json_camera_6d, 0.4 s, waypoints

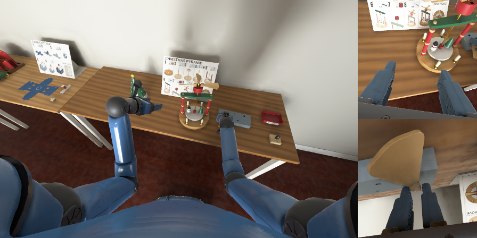R 319 -29 964, 23 -29 93, -96 -23 17, 17. L -126 -77 675, 41 -15 90, 85 43 -31, 65. Base. Head 3 54. Camera 826, 0 -58 -81
{"right": {"position": [0.319, -0.029, 0.964], "rotation": [-0.166, 0.931, 0.326, -0.959, -0.229, 0.166], "gripper": 0.017}, "left": {"position": [-0.126, -0.077, 0.675], "rotation": [0.339, -0.890, -0.305, 0.849, 0.429, -0.309], "gripper": 0.065}, "base": [0.000, 0.000, 0.000], "head": [0.052, 0.949]}

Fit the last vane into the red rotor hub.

{"right": {"position": [0.319, -0.035, 0.955], "rotation": [-0.166, 0.931, 0.326, -0.959, -0.229, 0.166], "gripper": 0.000}, "left": {"position": [-0.126, -0.078, 0.675], "rotation": [0.340, -0.890, -0.304, 0.849, 0.430, -0.308], "gripper": 0.065}, "base": [0.000, 0.000, 0.000], "head": [0.051, 0.949]}
